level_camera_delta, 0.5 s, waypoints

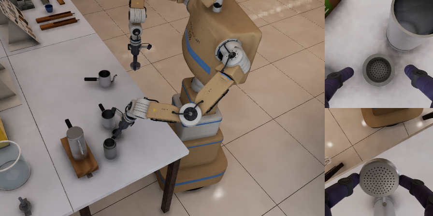R -76 1059 1281, 0 100 0, 1 0 -100, 53, tips 0 -35 146, 0 35 146. L -141 1157 881, -42 89 15, 32 0 95, 74, tips 0 46 146, 0 -45 147. Base. Camera 1965, 5 74 67, 100 -7 0

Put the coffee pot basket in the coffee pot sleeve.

R500500500500500500485t500518496i500472493 L498522500500500500501t500500500i500500500 B500500500
